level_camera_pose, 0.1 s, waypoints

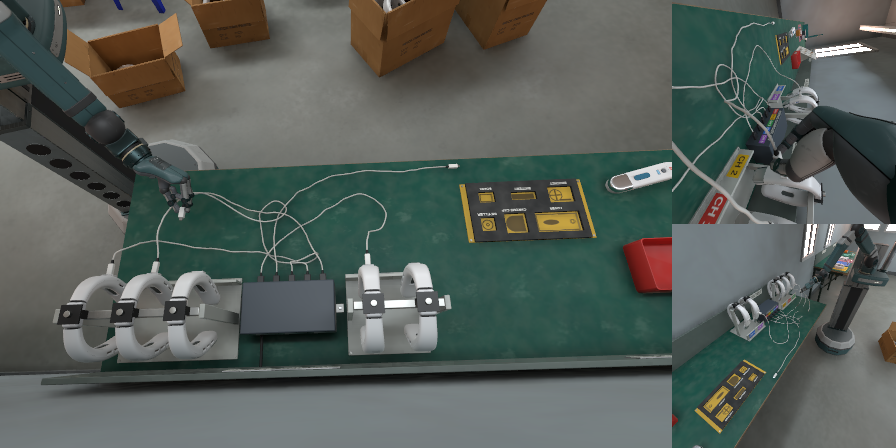R -410 786 324, 3 75 -66, 99 -10 -7, 2, tips 14 35 124, 16 58 125, 7 45 64. Base. Camera 989, -3 94 33, 100 3 0
R397697331503575434599490493002t500500500i500500500m500500500 B500500500

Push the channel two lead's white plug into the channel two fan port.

R397696331503575434599490493000t501507499i501494498 B498500500
